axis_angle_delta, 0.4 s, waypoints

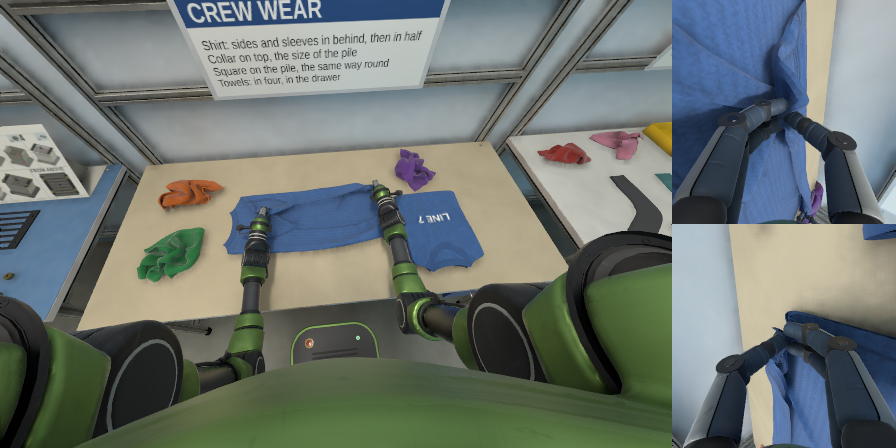R 712 -242 844, 80 0 -61, -60 -17 -78, 0, tips 0 -3 143, 12 8 145, -12 10 145. L 620 234 847, 84 1 -54, 54 -17 83, 0, tips 0 8 144, 12 -4 146, -12 -4 146. Base. Head -6 60. Camera 99 -7 1639, 49 -5 -87, -10 -100 0

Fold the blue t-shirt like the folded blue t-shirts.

right position: -0.8 0.0 0.0; rotation: -0.02 -0.96 -0.29 0.1; thumb: 0.0 2.8 -2.0; index: 0.0 -2.4 -1.4; middle: 0.0 -2.4 -1.3
left position: -0.4 -0.1 0.0; thumb: 0.0 -3.1 -2.1; index: 0.0 2.7 -1.6; middle: 0.0 2.6 -1.6
base: 0.0 0.0 0.0
head: -0.1 0.0
